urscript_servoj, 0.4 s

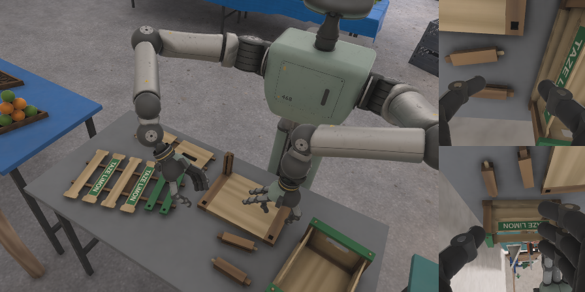R joints 105 60 -113 107 -47 30 -35, 515 -182 1037, -1 63 -77, -100 0 2, 53, tips 0 -37 144, 23 34 147, 0 34 147, -23 35 147. L joints 111 23 -111 119 -68 10 93, 429 66 1009, 1 -3 -100, 4 100 -3, 53, tips 0 37 145, 23 -103 129, 0 -35 147, -23 -102 129. Torso joints 788. Base. Camera 1027 141 1827, -65 -32 -69, -49 87 6
servoj([1.8316, 1.0519, -1.9780, 1.8617, -0.8213, 0.5279, -0.6024]) # right
rq_move(147) # right
set_thumb([0.000, -0.037, 0.144]) # right
set_index([0.023, 0.034, 0.147]) # right
set_middle([0.000, 0.034, 0.147]) # right
set_ring([-0.023, 0.035, 0.147]) # right
servoj([1.9345, 0.3988, -1.9401, 2.0847, -1.1865, 0.1722, 1.6205]) # left
rq_move(147) # left
set_thumb([0.000, 0.037, 0.145]) # left
set_index([0.023, -0.103, 0.129]) # left
set_middle([0.000, -0.035, 0.147]) # left
set_ring([-0.023, -0.102, 0.129]) # left
set_torso([0.788])
set_base([0.000, 0.000, 0.0000])

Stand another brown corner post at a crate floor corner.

servoj([1.7797, 0.5718, -1.9874, 1.7346, -0.9403, 0.2471, -0.3254]) # right
set_index([0.023, 0.035, 0.146]) # right
set_middle([0.000, 0.035, 0.147]) # right
servoj([1.9686, 0.5239, -1.9720, 2.1435, -1.1965, 0.1750, 1.5461]) # left
rq_move(146) # left
set_base([0.000, 0.000, 0.0003])
